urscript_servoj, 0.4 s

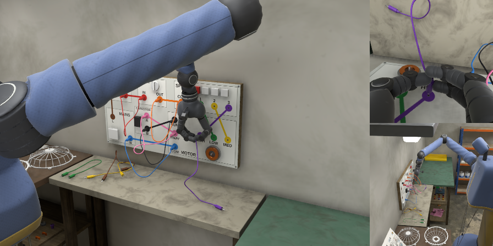R joints 121 39 -126 105 -63 7 57, 822 -268 1028, 21 0 -98, -10 100 -2, 0, tips 0 -11 158, 15 -2 158, -15 13 161. Torso joints 699. Base. Camera -398 -933 1526, 83 48 -29, 50 -87 -1
servoj([2.1033, 0.6889, -2.2049, 1.8401, -1.1018, 0.1260, 1.0026])
rq_move(255)
set_thumb([0.000, -0.011, 0.158])
set_index([0.015, -0.002, 0.158])
set_middle([-0.015, 0.013, 0.161])
set_torso([0.699])
set_base([0.000, 0.000, 0.0000])

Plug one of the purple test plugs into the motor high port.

servoj([2.0961, 0.6846, -2.2046, 1.8322, -1.0957, 0.1140, 1.0003])
set_thumb([0.000, -0.001, 0.152])
set_index([0.015, -0.007, 0.155])
set_middle([-0.015, 0.001, 0.155])
set_base([0.000, 0.000, 0.0002])
